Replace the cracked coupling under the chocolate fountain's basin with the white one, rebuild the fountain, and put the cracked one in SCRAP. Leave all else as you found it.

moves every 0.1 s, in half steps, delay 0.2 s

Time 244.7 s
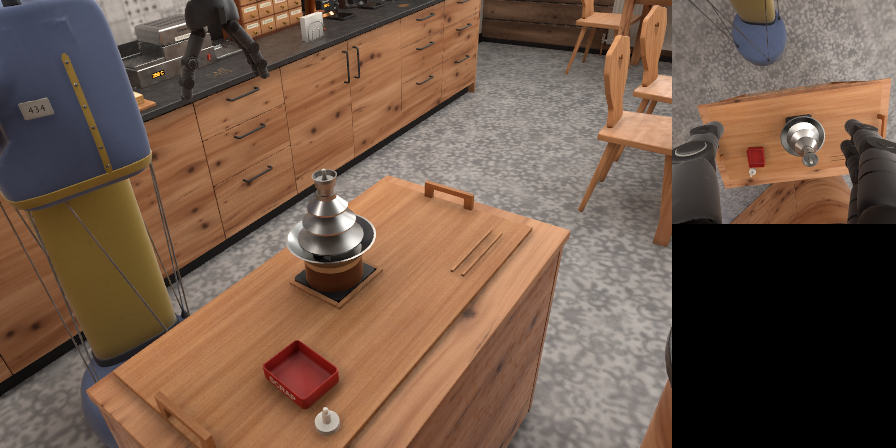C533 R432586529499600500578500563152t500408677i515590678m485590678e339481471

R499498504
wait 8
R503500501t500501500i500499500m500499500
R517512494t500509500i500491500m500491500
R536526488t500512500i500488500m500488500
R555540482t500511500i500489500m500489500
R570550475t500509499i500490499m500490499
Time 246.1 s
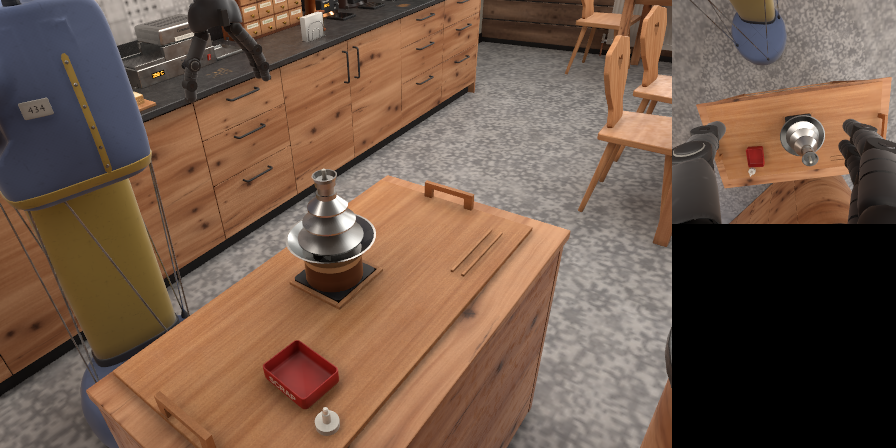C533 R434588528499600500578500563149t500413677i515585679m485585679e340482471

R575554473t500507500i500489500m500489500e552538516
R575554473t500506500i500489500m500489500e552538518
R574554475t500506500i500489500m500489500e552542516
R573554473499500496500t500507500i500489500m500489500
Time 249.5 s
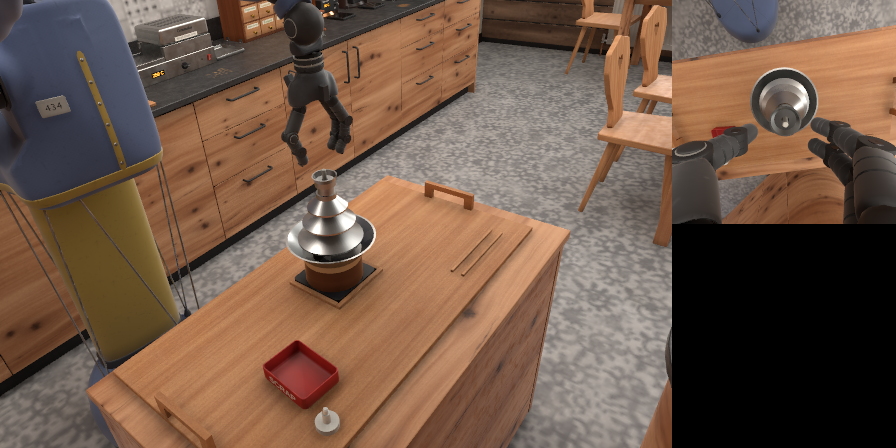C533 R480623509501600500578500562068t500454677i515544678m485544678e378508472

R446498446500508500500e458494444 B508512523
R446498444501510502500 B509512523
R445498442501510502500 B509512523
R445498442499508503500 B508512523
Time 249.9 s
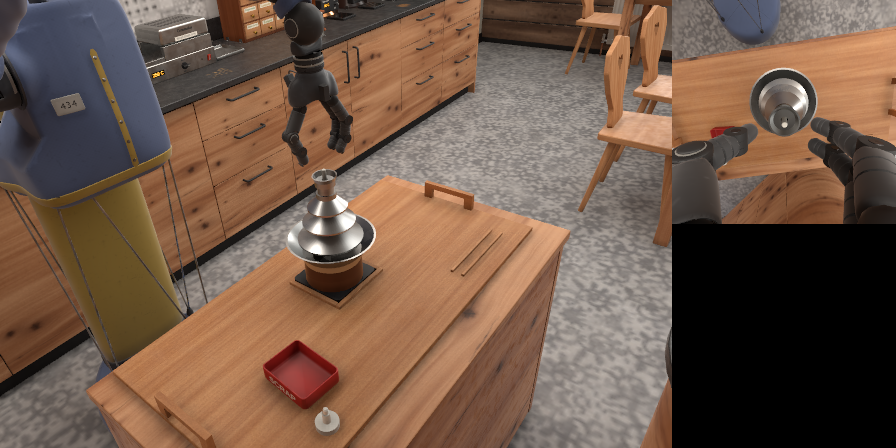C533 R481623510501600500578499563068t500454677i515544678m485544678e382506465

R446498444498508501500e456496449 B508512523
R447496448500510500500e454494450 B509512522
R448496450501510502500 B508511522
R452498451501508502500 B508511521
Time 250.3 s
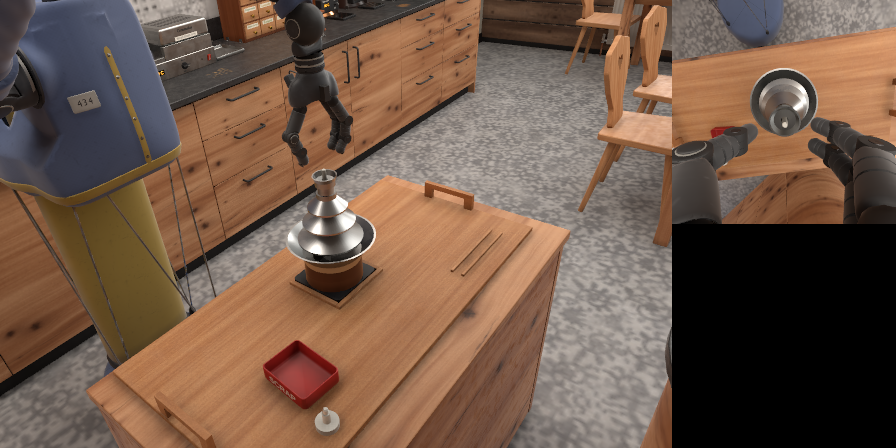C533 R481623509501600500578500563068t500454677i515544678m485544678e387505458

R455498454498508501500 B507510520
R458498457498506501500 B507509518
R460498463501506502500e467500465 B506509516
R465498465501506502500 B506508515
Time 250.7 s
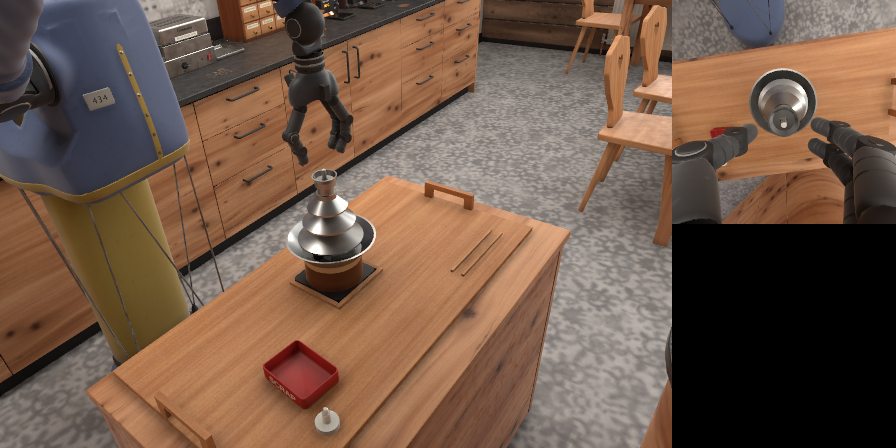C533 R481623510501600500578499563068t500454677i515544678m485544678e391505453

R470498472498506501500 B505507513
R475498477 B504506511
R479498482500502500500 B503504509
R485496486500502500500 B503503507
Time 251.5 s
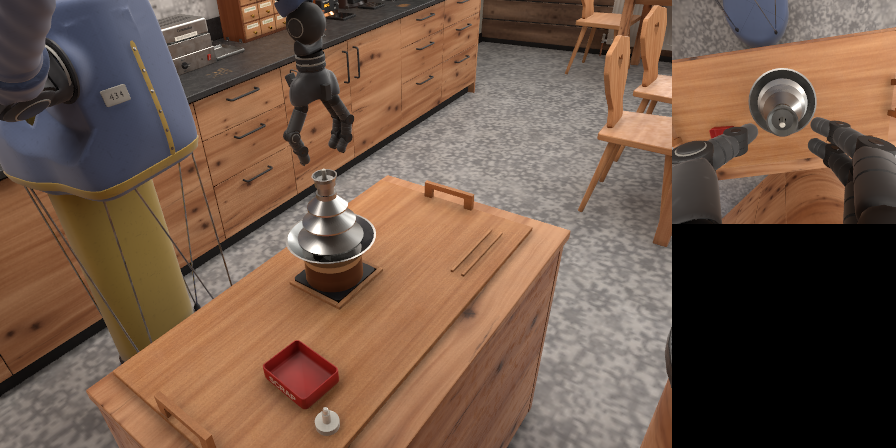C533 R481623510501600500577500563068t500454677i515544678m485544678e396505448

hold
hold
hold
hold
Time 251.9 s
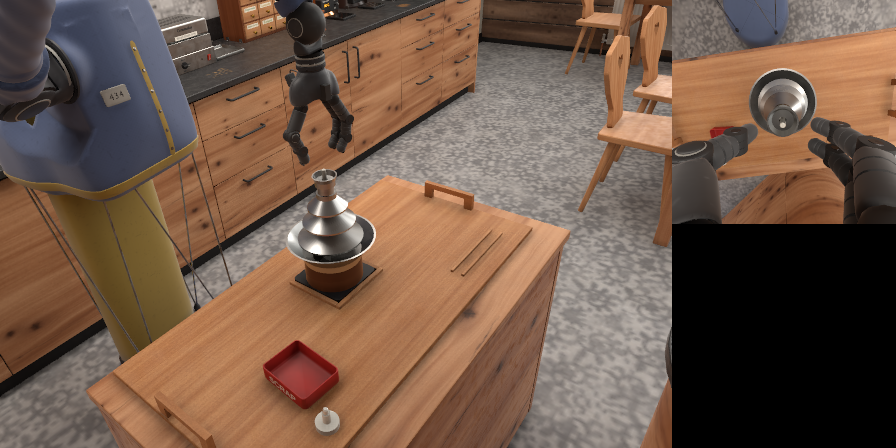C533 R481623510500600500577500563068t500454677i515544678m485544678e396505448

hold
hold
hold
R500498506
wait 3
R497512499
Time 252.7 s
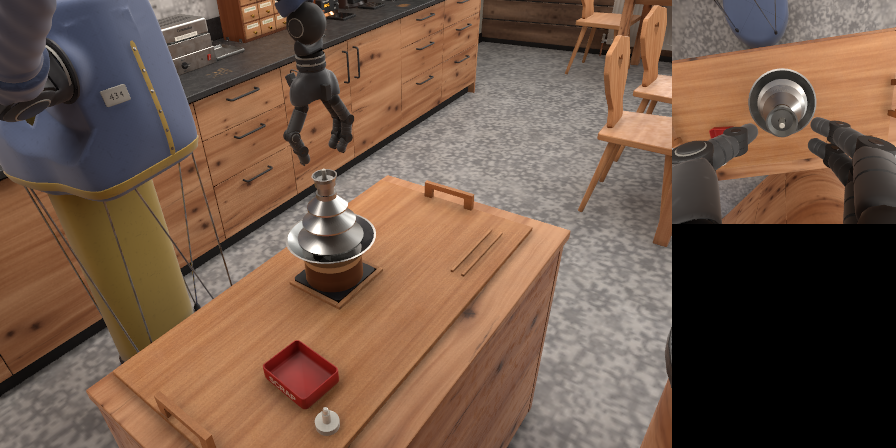C533 R481623510500600500577500563068t500454677i515544678m485544678e396505448

R498530494
R501542496
R500544500
R499540503e516524497
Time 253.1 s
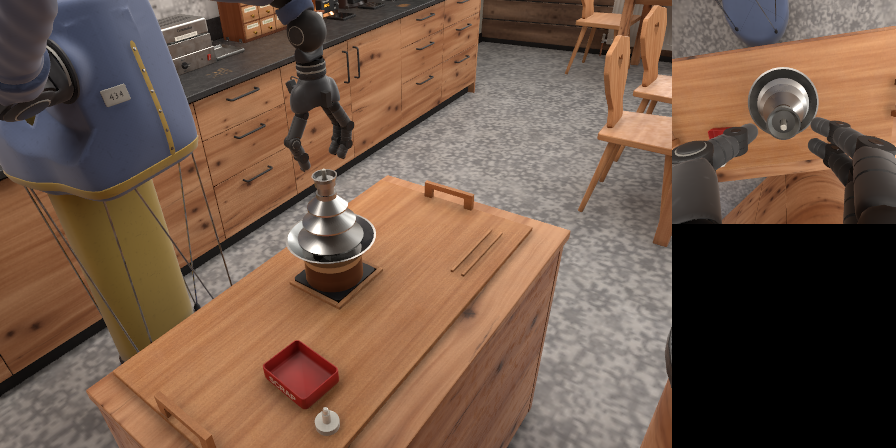C533 R481628509500600500577500563068t500454677i515544678m485544678e397507447

R499534503t500504500i500496500m500496500
R499524504t500505500i500495500m500495500
R499516504500500500500t500505500
R499508503t500505500i500495500m500495500
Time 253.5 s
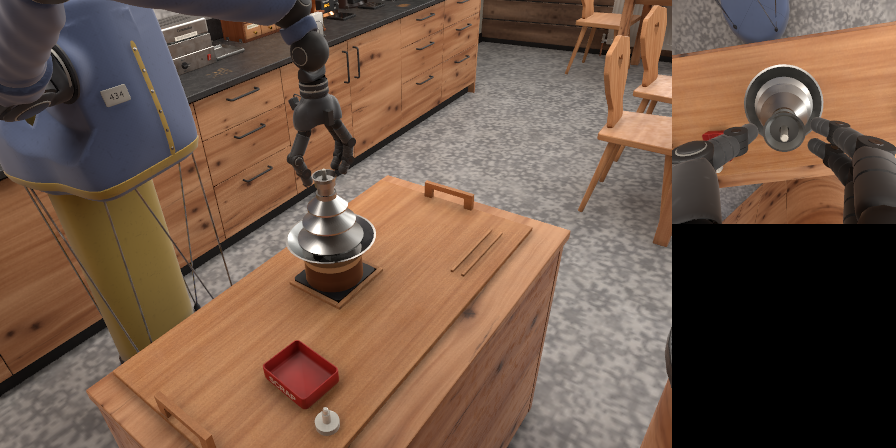C533 R481637509500600500578500563065t500455677i515543678m485543678e400512446

Rt500505500i500495500m500495500
Rt500505500i500495500m500495500
Rt500505500i500495500m500495500
Rt500505500i500495500m500495500
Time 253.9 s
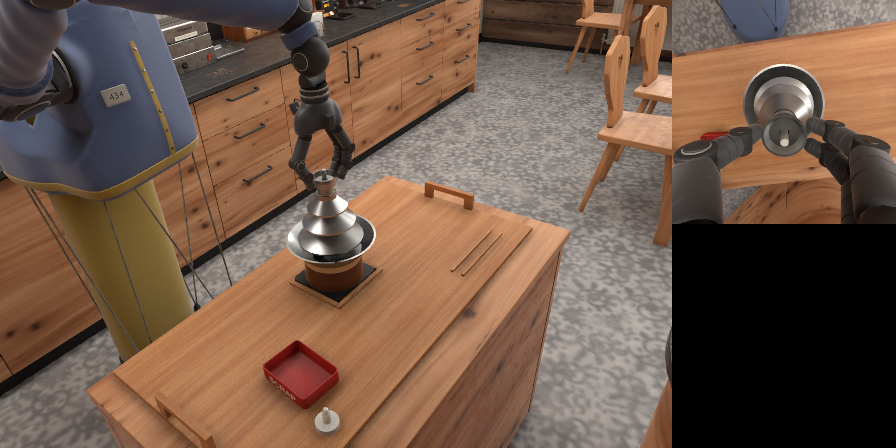C533 R481639509500600500578500563053t500461677i515537678m485537678e401514446

Rt500505500i500495500m500495500
Rt500499500i500495500m500501500
Rt500502499i500499499m500498499
Rt500505498i500497499m500496499
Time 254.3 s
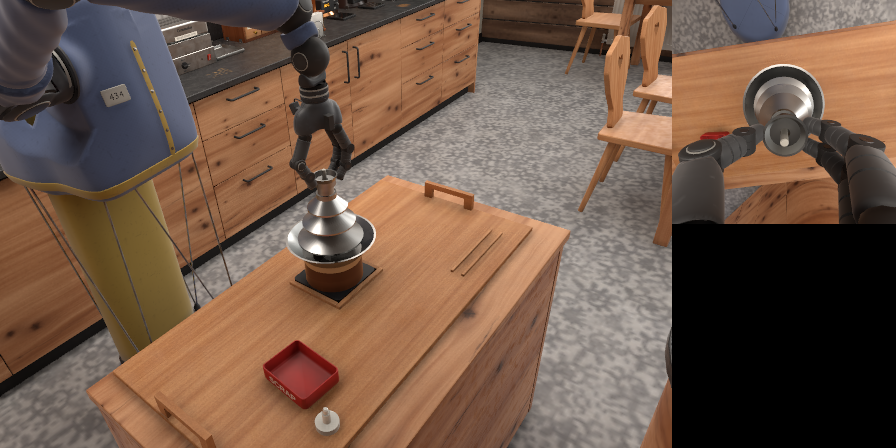C533 R481639509500600500578500563045t500466677i515533678m485533678e401514445

Rt500510498i500496499m500494499
hold
Ri500494499m500494499
R499490504t500506499i500493499m500493499
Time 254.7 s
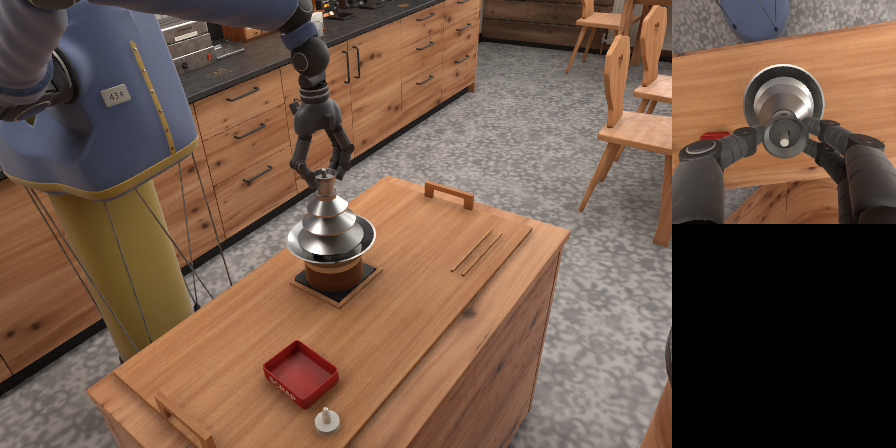C533 R481639509500600500578500563041t500468676i515531678m485532678e401514445

R499480504
R499464503
R499450503e485474507
R501436504e483466512
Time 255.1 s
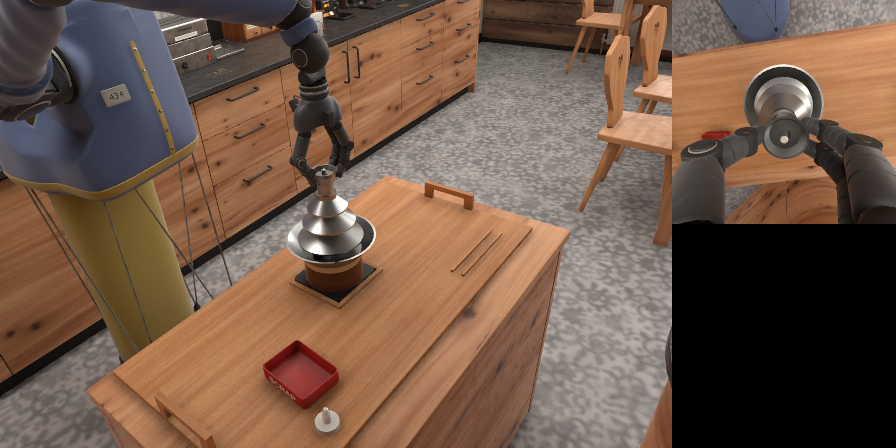C533 R481636509500600500577500563040t500468676i515530678m485531678e400513446

R503426503e484464514
R519436500
R541462497
R566496495
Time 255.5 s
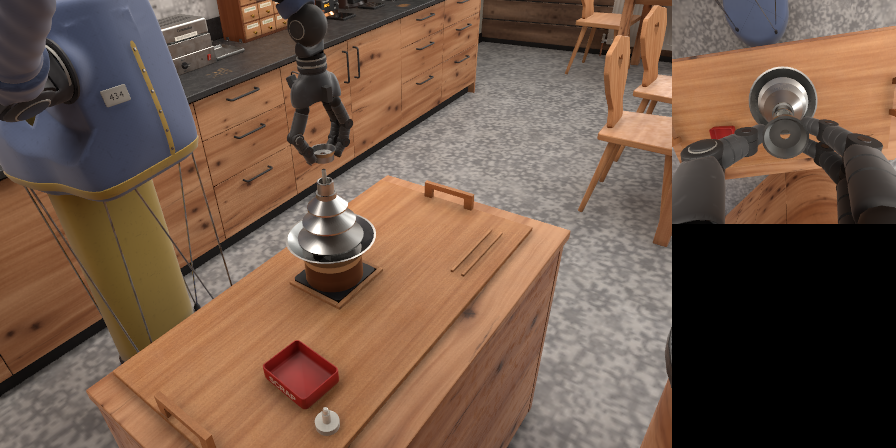C533 R482622509500600500578500563040t500468676i515530678m485531678e396505448

R583530491
R585554491e565540535
R582566492e565548535
R578572493e563558530
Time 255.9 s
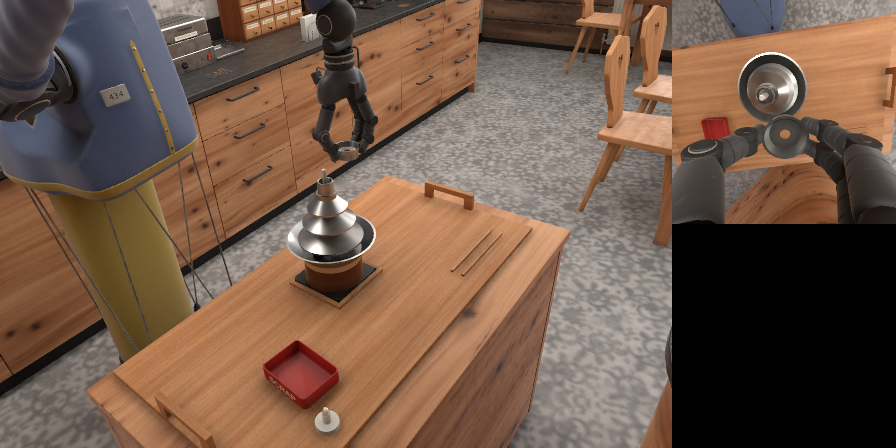C533 R498624507499600500578500563040t500468676i515530678m485531678e403507454

R571578493e560562528
R569582492
R565586493
R561590492
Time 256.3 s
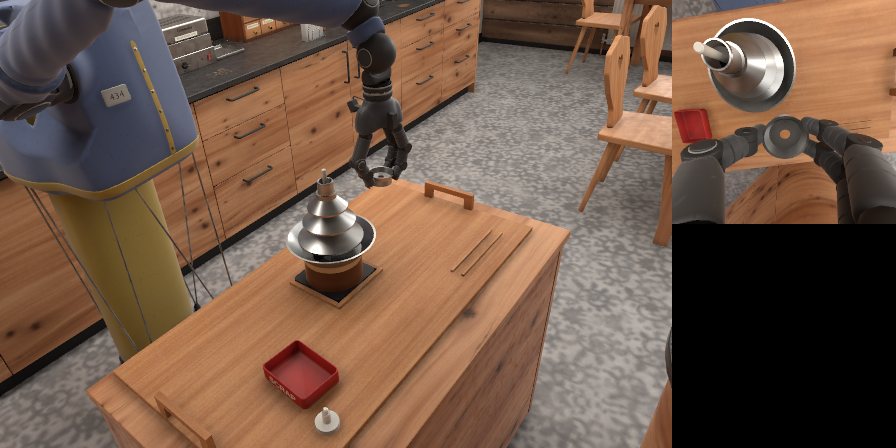C533 R514641504499600500578501563040t500468676i515530678m485531678e417517462

R557592494e552576531
R553594495e549576534
R549596496e547580533
R544598498e542584530
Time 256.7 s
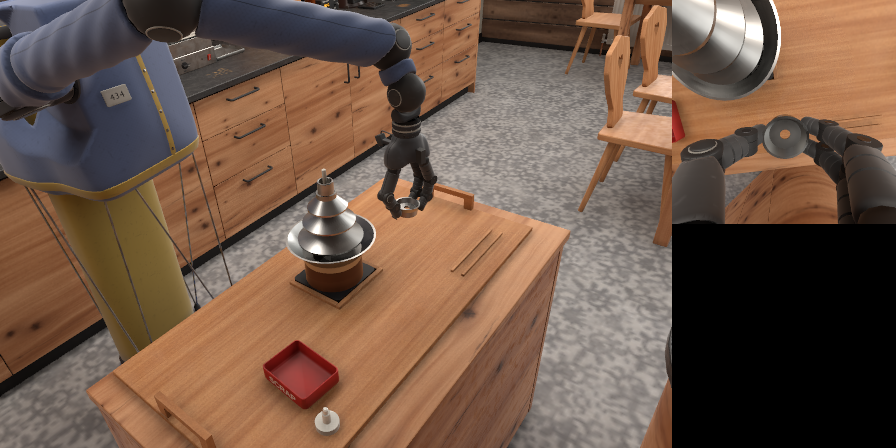C533 R528661502499600501578501563040t500468676i515530678m485531678e429533468

R539600497e537586530
R530598496e533582529
R523590499e527582523
R515576501e518586509
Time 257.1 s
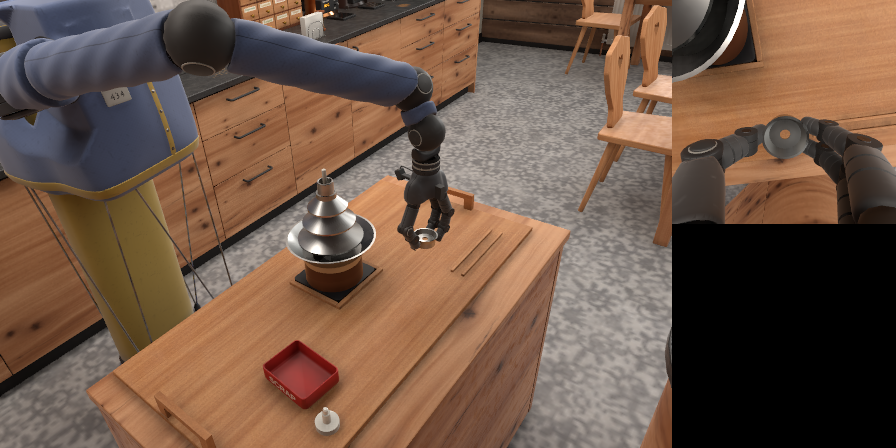C533 R538683501499600501578501563040t500468676i515530678m485531678e438549475

R508566499e512576504
R502554499e511560507
R501544502e509546509
R501532502
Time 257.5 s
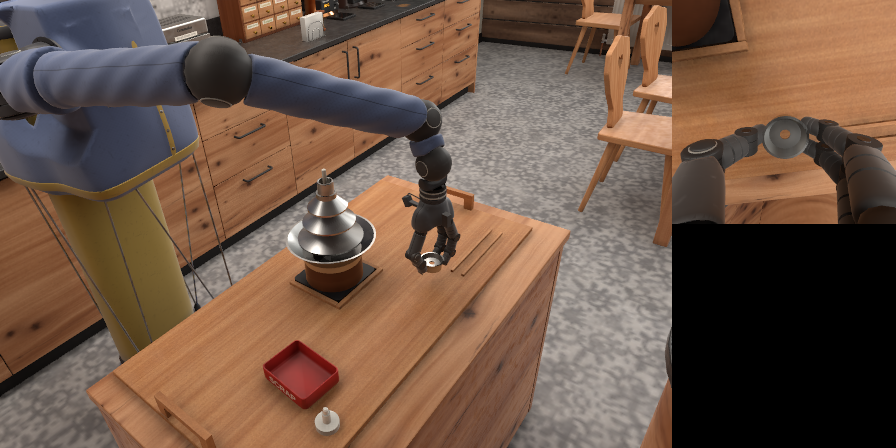C533 R541700501499600500577500563040t500468676i515530678m485531678e442565478

R497524503
R499512503
hold
hold
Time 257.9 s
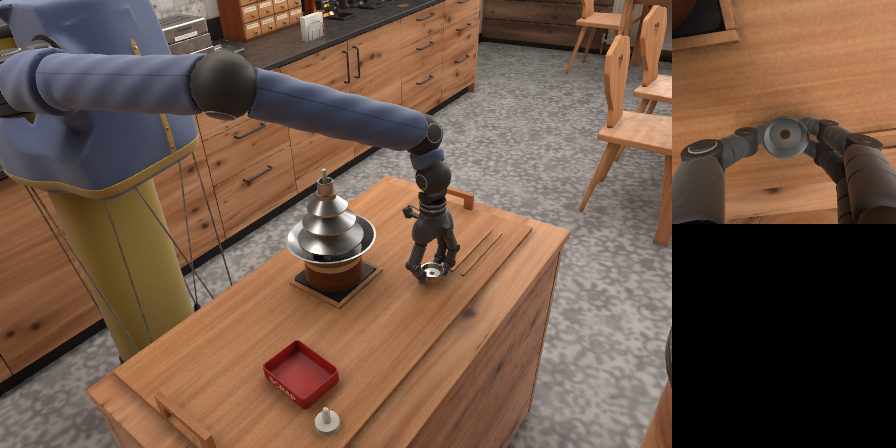C533 R541707501500600500578500563040t500468676i515530678m485531678e443572479

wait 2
R499496503t500505499i500496499m500496499
R499494503t500502500i500499500m500499500
Rt500499500i500501500m500501500
Rt500498500i500502500m500502500
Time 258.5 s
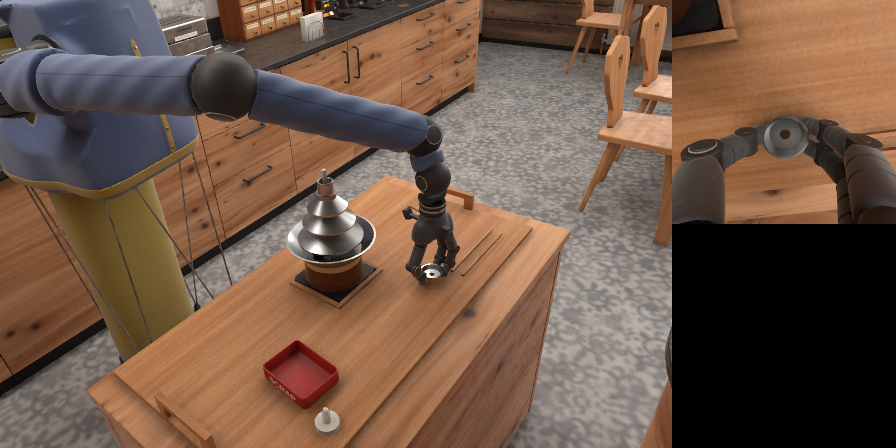C533 R541707501500600500578500563040t500468676i515530678m485531678e443572479

Rt500497500i500503500m500503500
Rt500496500i500504500m500504500
Rt500488500i500512500m500512500
Ri500511500
R498484501t500506499i500495499m500495499
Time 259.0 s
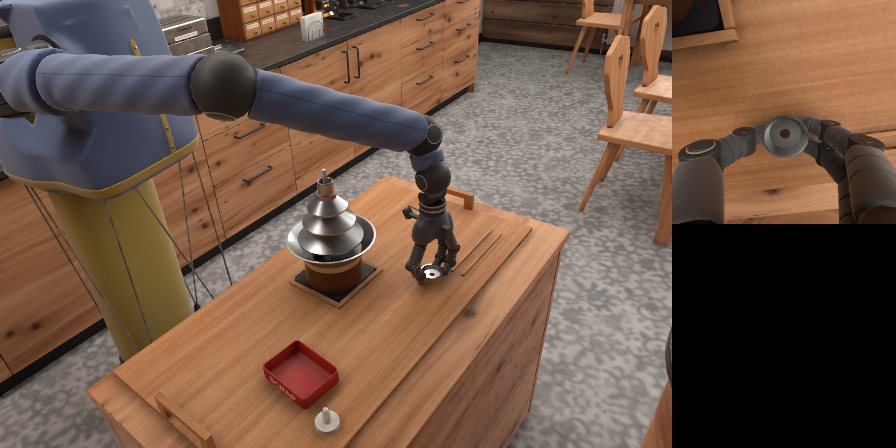C533 R541707501500600500578500563047t500465677i515533678m485534678e443572479

R498458501t500521496i500482497m500482497
R497432503t500502500i500497500m500497500
R495412504t500499501i500500501m500500501e494448500
R495398504t500495502i500503501m500503501e492438503
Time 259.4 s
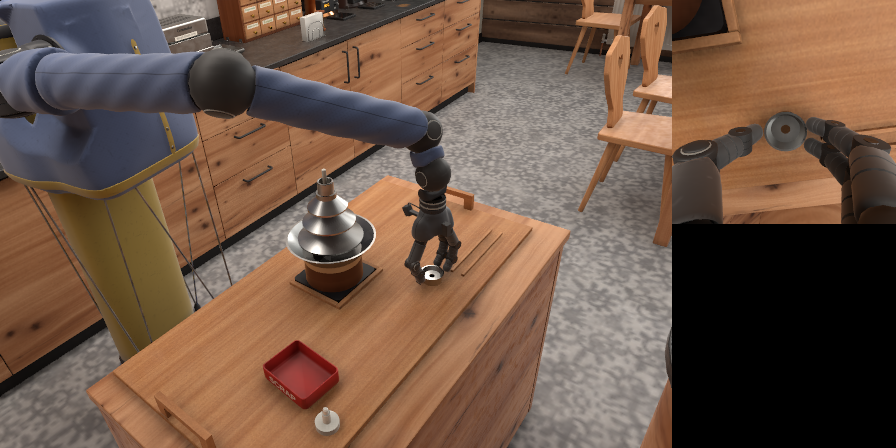C533 R541703500500600500578500563047t500465676i515534678m485535677e442569478

R493392504e490438501
R487390506m500498500e487436500
R481392506
R474392504
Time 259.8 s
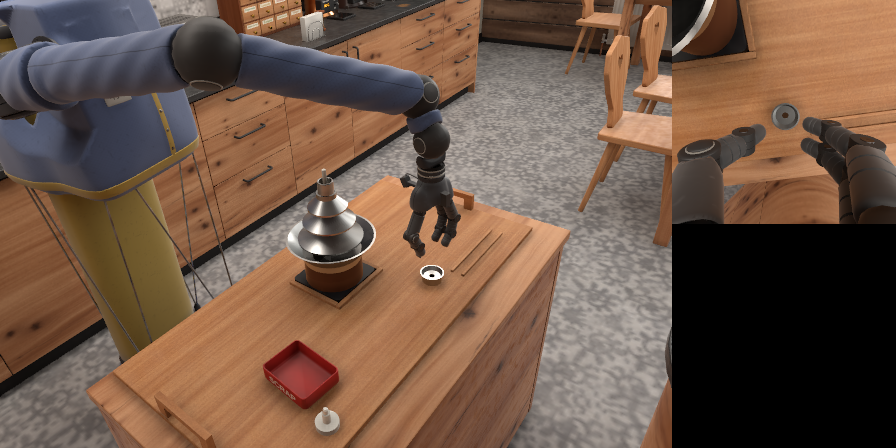C533 R540682501501600500578500563046t500465677i515533678m485534678e439554476

R466396507
R459400509e470434487
R449404511
R441408511
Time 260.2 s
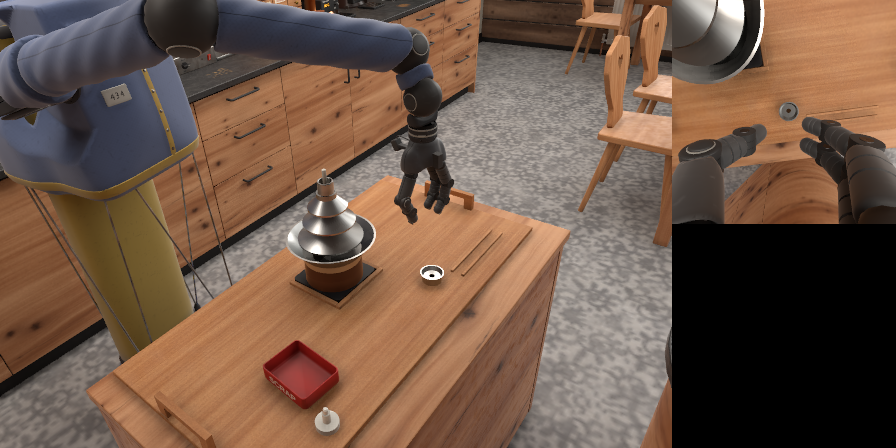C533 R535658501501600500578499563044t500466677i515532678m485533678e432539471

R430416513
R422424513e451448466
R414436514e448452463
R406448515e445456461
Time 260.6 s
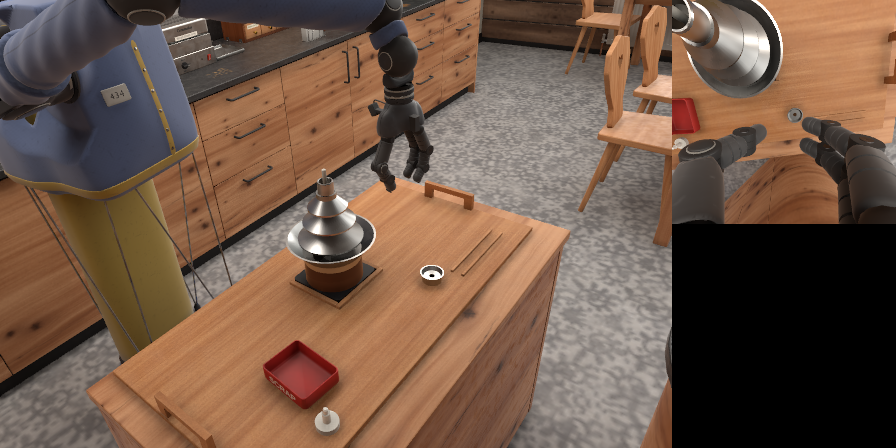C533 R522638503501600500577499563044t500466677i515532678m485533678e422524464

R400460516e440444472
R396472518e440450472
R395484520e445472461
R408494516
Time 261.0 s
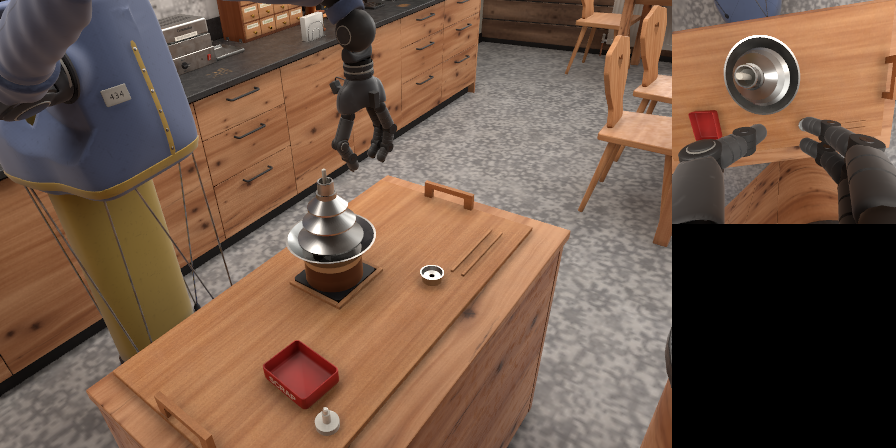C533 R502627506501600500578499563044t500466677i515532678m485533678e408511455

R434500511
R461504509
R484502508
hold
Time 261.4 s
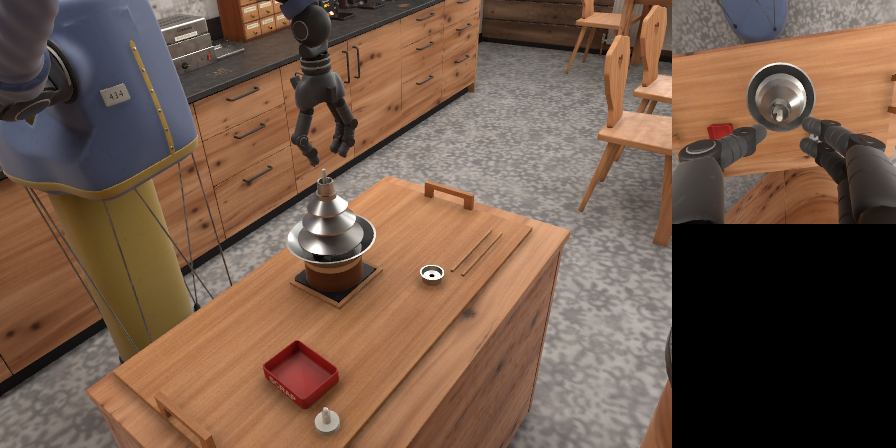C533 R483624509501600500578499563044t500466677i515532678m485533678e397506448

hold
R499498503
hold
hold
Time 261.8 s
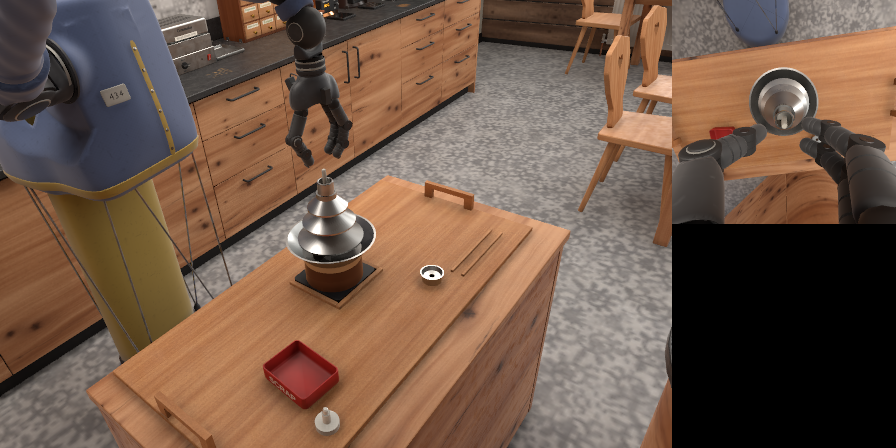C533 R481625509500600500578500563044t500466677i515532678m485533678e396506447

hold
hold
R499518503
R498540501
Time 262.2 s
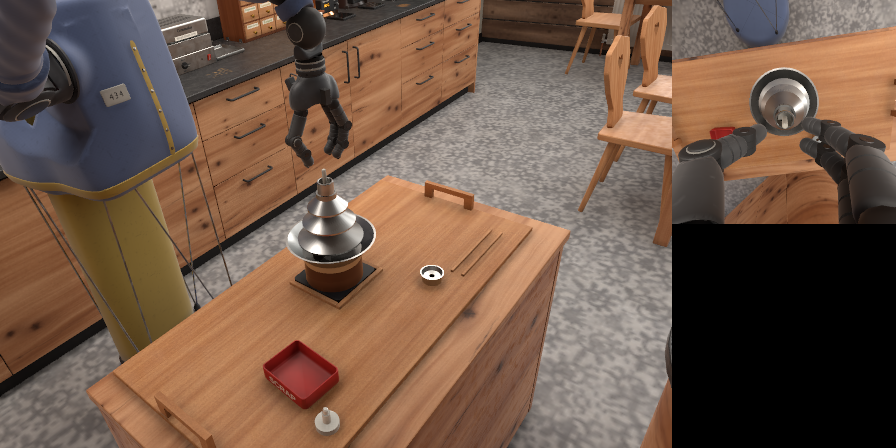C533 R481625509500600500578500563044t500466677i515532678m485533678e396506447

R500554500e517530494
R501558502
R499554503
R499544504t500504500i500496500m500496500
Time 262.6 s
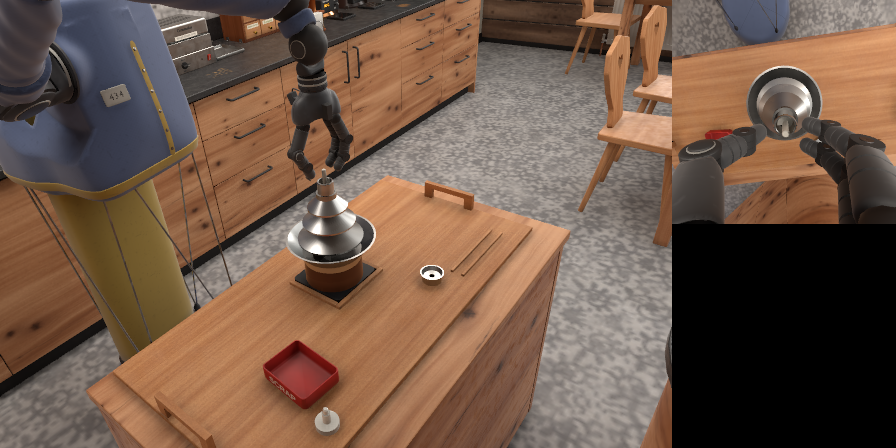C533 R481635509500600500577500563044t500466677i515532678m485533678e399510446

R499532504t500505500m500495500
R499518503t500505500i500496500m500495500
R497508503t500505500i500496500m500495500
Rt500505500i500496500m500495500
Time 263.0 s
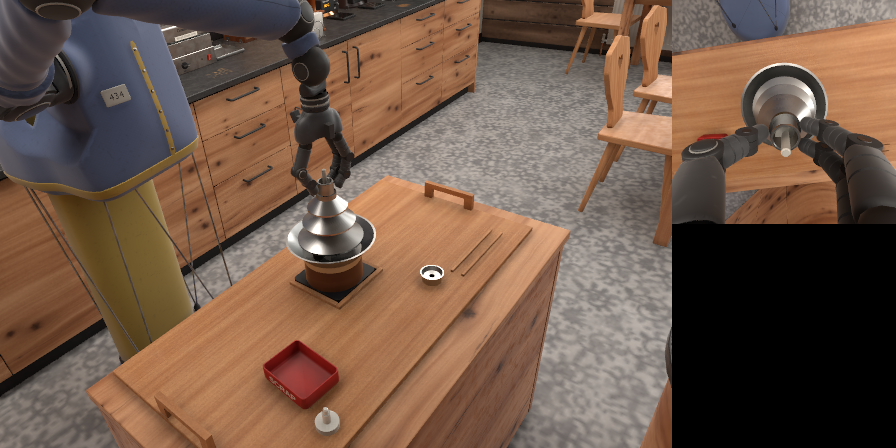C533 R481644509500600500578500563037t500469677i515529678m485529678e402517444

Rt500505500i500496500m500495500
Rt500502500i500496500m500501500
Rt500499500i500496501m500501500
Rt500505498i500497499m500495498
Rt500514495i500491497m500487496
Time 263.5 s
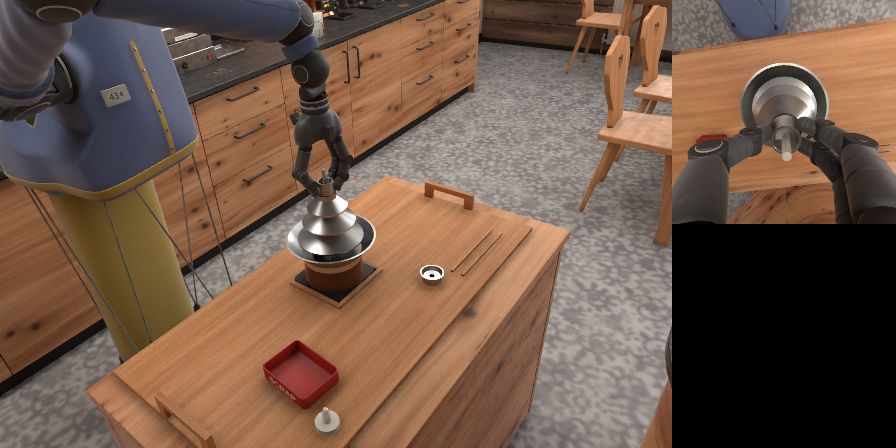C533 R481644509500600500578500563030t500473677i515525678m485527679e402518444

Rt500519493i500488495m500484495
hold
Rt500517494m500486496
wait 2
R501486502
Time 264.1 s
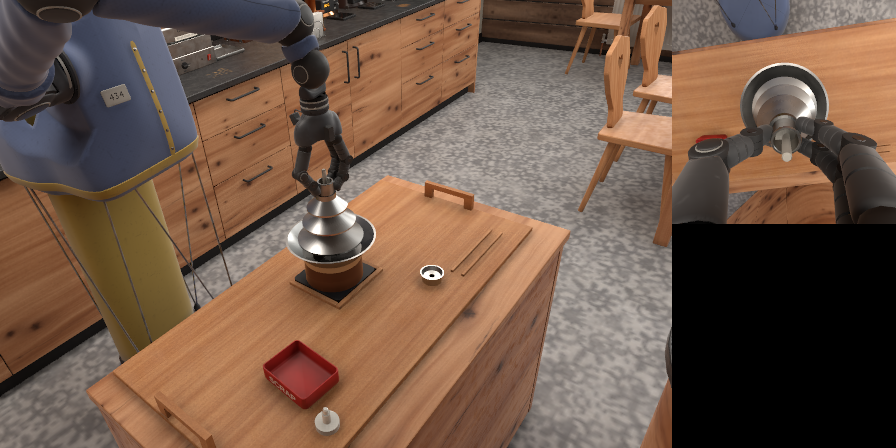C533 R481645509500600500578500563027t500475676i515524678m485525678e402518444

R499472503e496484506
R499454504t500517494i500488496m500485496e490474508
R497440505t500520492i500486495m500483494e485470507
R497420505t500522491i500484494m500481493e480464509
R499408504t500523491i500483494m500480493e477460512
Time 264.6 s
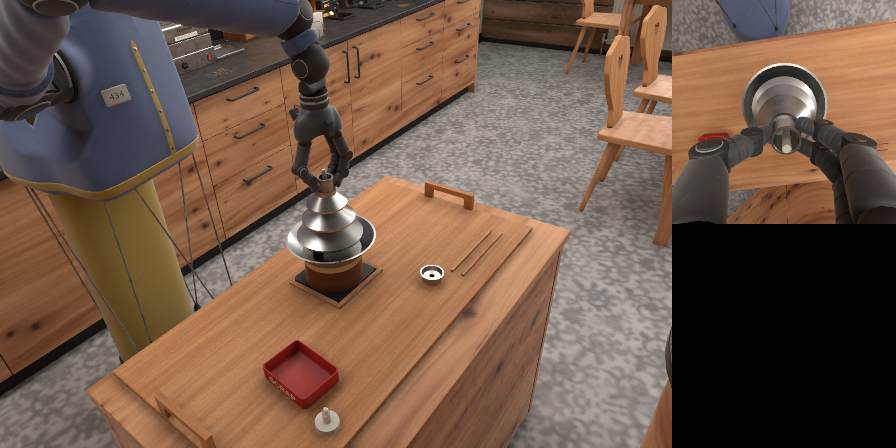C533 R481640509500600500578500563027t500475676i515524678m485525678e401514445

R499406503e477458514
R499408503e477458514
R499406504e477456518
R499406504e471438533
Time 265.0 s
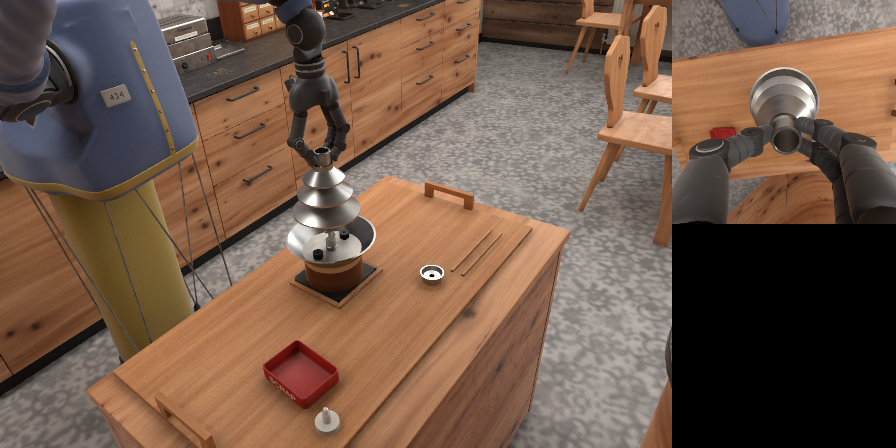C533 R481623509500600500577500563026t500476676i515524678m485525678e395505447

R499406504e466426543
R497404505e468438538
R497406505e474454530
R499410504e477458531
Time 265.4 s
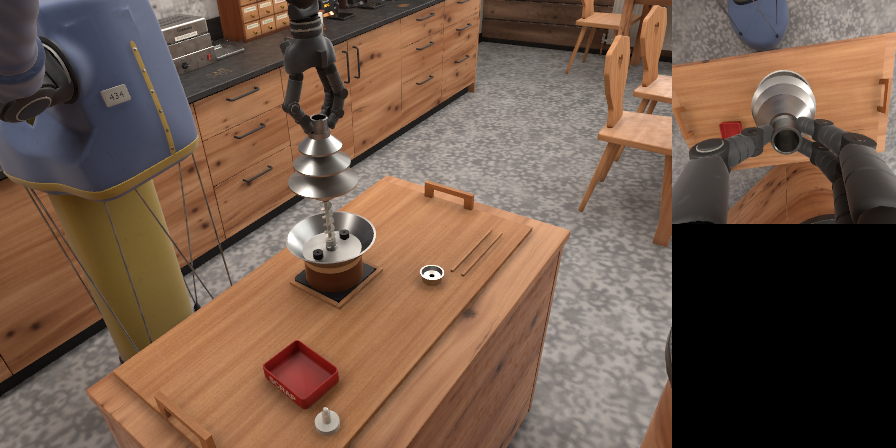C533 R481604509500600500578500563026t500476676i515524678m485525678e388492453

R502422512e478448547
R504438526e487452555
R510466556e512476549
R516498581e539500540
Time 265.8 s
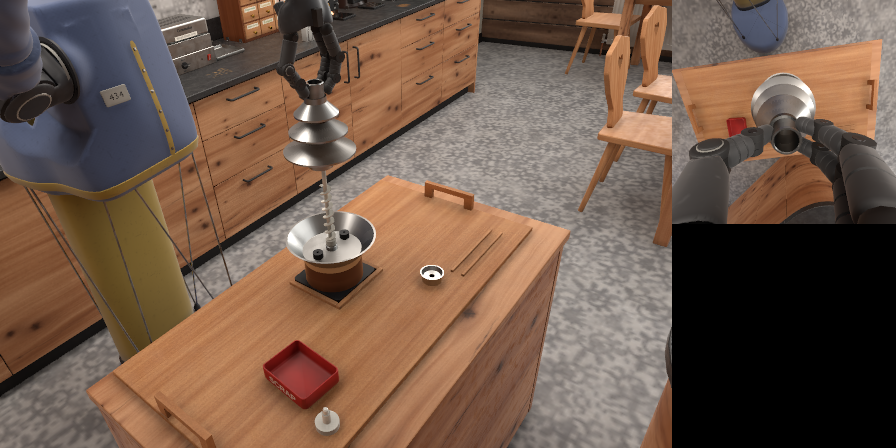C533 R481586510500600500578500563026t500476676i515524678m485525678e381481461

R520526592e554514535
R518542593e559522531
R517552589e561530530
R514556586e561534530
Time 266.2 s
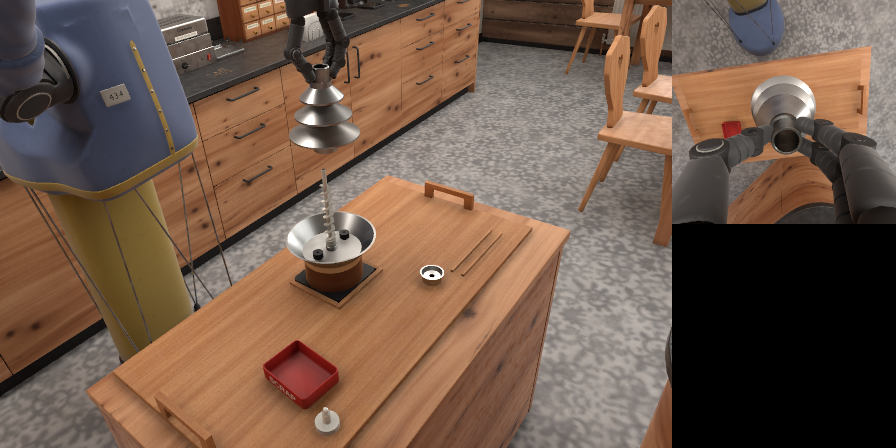C533 R484585525500600500578500563026t500476676i515524678m485525678e388478471

R515562582e563538530
R513566578
R514572573e570560519
R514578567e570564519
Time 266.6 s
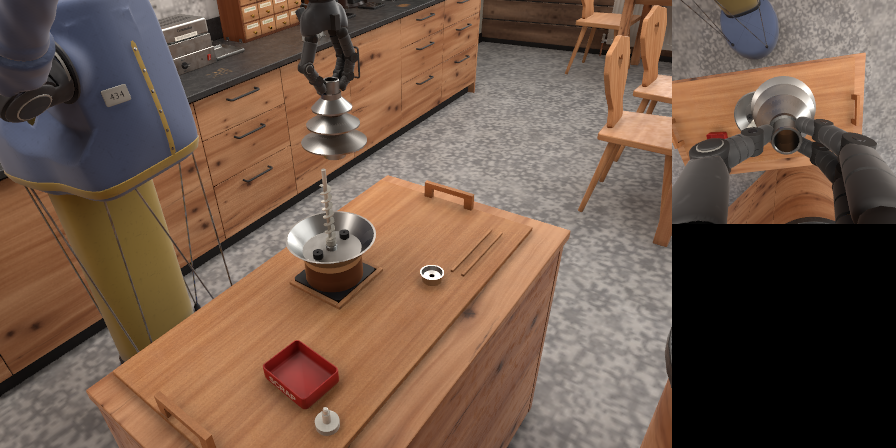C533 R488599543500600499578501563026t500476676i515524678m485525678e401485479

R512582561e563558523
R509584554e557554525
R506590544e554558522
R505592534e549562515
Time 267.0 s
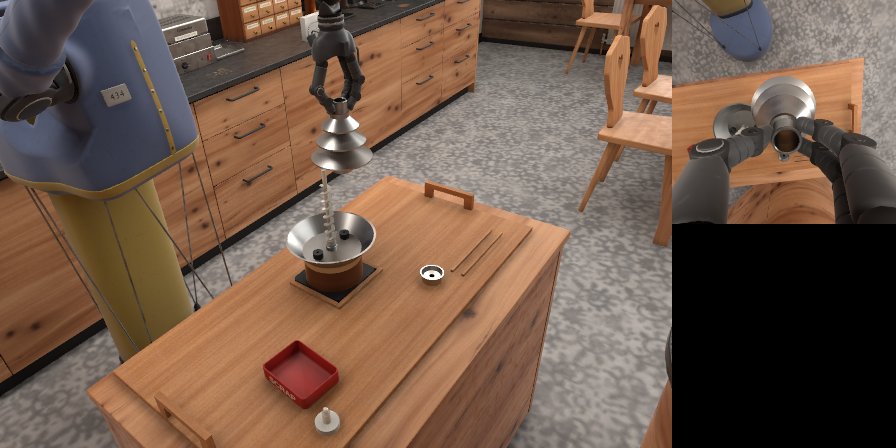C533 R492618558500600500578501563026t500476676i515524678m485525678e416497484

R503590520e542562507
R501588508e536558501
R498582501e531554498
R498576501e527552497
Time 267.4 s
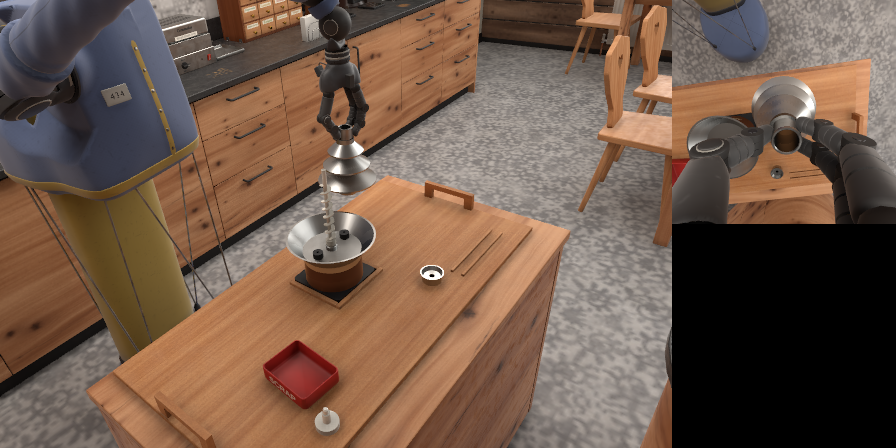C533 R493639565500600500578501563026t500476676i515524678m485525678e427510488

R498566501e523546499
R498556501e521544499
R498544501e517536501
R498534501e513528502
